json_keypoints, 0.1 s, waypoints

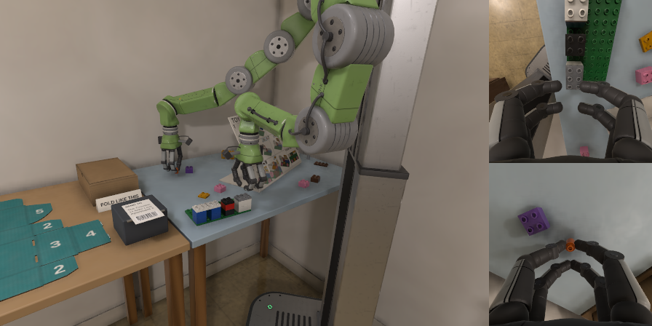R 597 -205 31, -1 0 -100, -1 100 0, 9, tips 18 -12 146, 18 13 146, -18 5 145, -18 -5 145. L 238 11 83, -1 1 -100, 68 -73 -1, 23, tips 19 19 130, 18 -20 130, -18 -19 131, -18 19 131. Base. Camera 93 844 467, 18 -93 -34, -98 -20 3
{"right": {"points": [597.9, -205.7, 150.5, 597.2, -220.0, 30.5, 596.9, -190.7, 30.6], "thumb": [18.2, -12.5, 145.9], "index": [18.4, 12.8, 145.6], "middle": [-18.4, 4.8, 145.4], "ring": [-18.4, -5.2, 145.3]}, "left": {"points": [239.1, 10.5, 203.1, 252.6, -4.6, 82.8, 223.4, 26.8, 83.3], "thumb": [18.5, 19.3, 130.4], "index": [18.4, -19.6, 130.2], "middle": [-18.4, -18.9, 130.5], "ring": [-18.4, 19.3, 130.7]}, "base": [0.0, 0.0, 0.000]}

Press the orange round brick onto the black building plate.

{"right": {"points": [597.8, -204.8, 166.6, 597.3, -215.2, 46.7, 596.9, -195.2, 46.6], "thumb": [18.2, 6.2, 136.0], "index": [18.4, -13.5, 132.1], "middle": [-18.4, -20.9, 129.6], "ring": [-18.4, 20.2, 129.7]}, "left": {"points": [239.2, 10.4, 202.9, 252.5, -4.4, 82.7, 223.9, 26.5, 83.1], "thumb": [18.5, 19.4, 130.4], "index": [18.4, -19.2, 130.3], "middle": [-18.4, -18.8, 130.1], "ring": [-18.4, 19.3, 130.0]}, "base": [0.3, -0.1, 0.000]}
